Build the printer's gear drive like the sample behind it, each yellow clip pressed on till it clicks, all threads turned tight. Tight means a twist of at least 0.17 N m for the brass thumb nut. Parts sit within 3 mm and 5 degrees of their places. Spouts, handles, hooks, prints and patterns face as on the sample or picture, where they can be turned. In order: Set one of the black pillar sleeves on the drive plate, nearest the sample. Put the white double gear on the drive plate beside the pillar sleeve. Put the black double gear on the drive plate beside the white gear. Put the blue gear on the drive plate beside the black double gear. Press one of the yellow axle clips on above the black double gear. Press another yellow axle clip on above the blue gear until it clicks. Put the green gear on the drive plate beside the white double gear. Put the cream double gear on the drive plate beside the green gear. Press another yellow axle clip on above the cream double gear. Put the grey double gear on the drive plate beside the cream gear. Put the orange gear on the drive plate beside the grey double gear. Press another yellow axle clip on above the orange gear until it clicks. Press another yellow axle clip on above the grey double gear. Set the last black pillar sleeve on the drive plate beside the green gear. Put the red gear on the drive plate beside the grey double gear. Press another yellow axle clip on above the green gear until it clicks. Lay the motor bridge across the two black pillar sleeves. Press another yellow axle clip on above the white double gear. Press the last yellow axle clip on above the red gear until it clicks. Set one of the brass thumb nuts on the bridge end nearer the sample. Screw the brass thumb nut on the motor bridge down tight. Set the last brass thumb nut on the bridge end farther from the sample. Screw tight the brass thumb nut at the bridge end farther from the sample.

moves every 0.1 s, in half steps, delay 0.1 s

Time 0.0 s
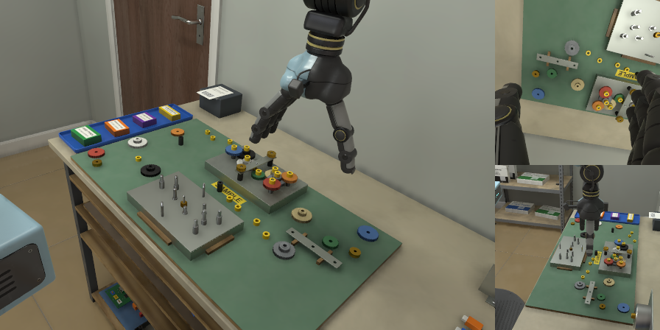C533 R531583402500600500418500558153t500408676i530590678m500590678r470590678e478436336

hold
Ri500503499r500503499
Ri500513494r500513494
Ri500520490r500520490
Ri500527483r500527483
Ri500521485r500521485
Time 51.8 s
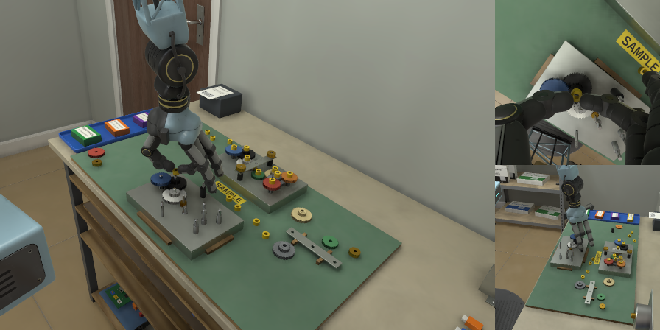C533 R466625432502599511598500482007t500483659i530596676m500513660r470596676e441448392

hold
hold
R499500498
R498502497
R498504497
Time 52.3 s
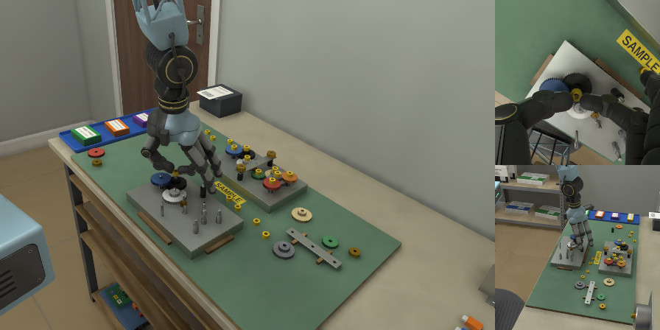C533 R466625432502599511598500482007t500483659i530594676m500513660r470595677e441448392

R499508498
R502510499
R503510501
R501506502
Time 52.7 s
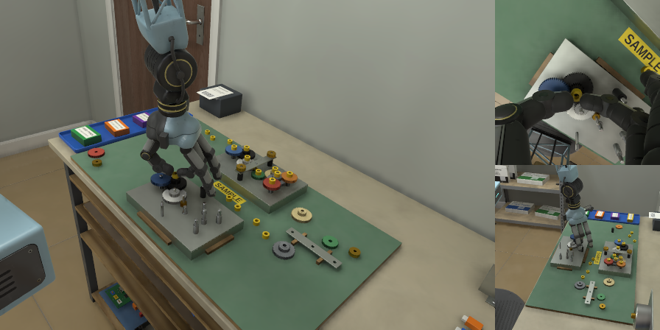C533 R466627431502599511598500482007t500483659i530594676m500513660r470595677e442449392

R500502500
hold
hold
R500506500t500511493i500504498m500484490r500504498
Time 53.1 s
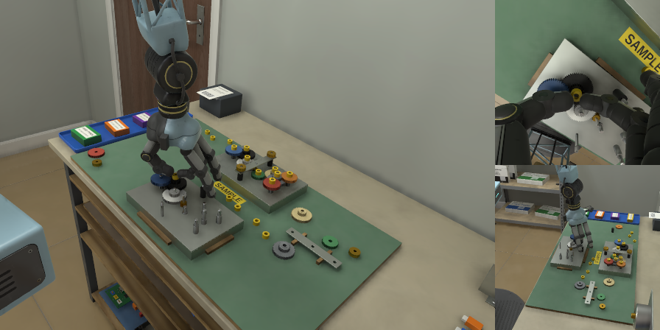C533 R466627431502599511598500482007t500482659i530594676m500513660r470595677e443449393

R500512500t500517489i500505498m500475483
R500518500t500518488i500502499m500472481r500502499
R500526500r500499500
R500530500i500498501r500498501
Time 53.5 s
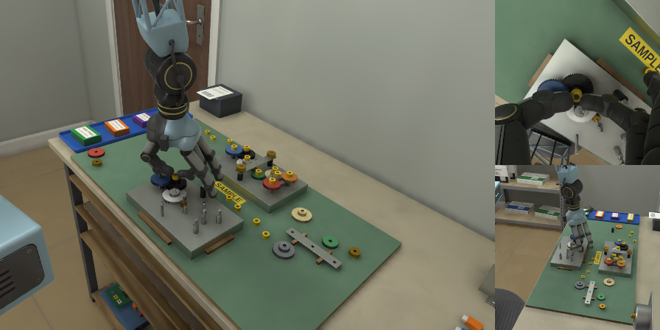C533 R466628431502599511598500482008t500482658i530597675m500513659r470598675e444450393

R500532500i500498501m500473482r500498501
hold
R502528499
R502516499
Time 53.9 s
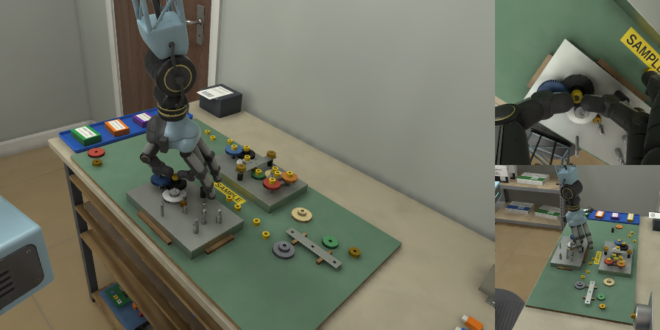C533 R466629432502599512598500482009t500482656i530595676m500514657r470596676e445450393

R502506499
R502500499
R500494500
hold
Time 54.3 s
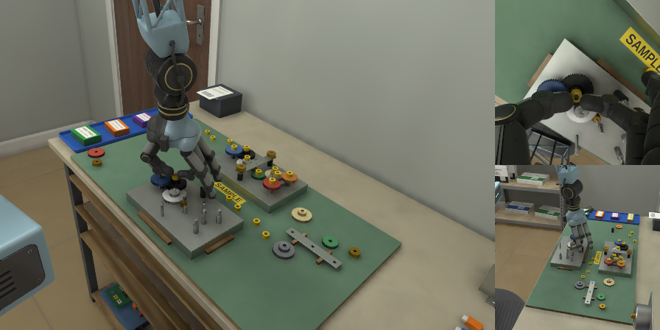C533 R466628431502599511598500482008t500482658i530595676m500513659r470595676e444450393

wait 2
Rt500510494m500485491
Rt500500499m500499500
R503488501t500499500m500501500
R507478500500502500500t500499500
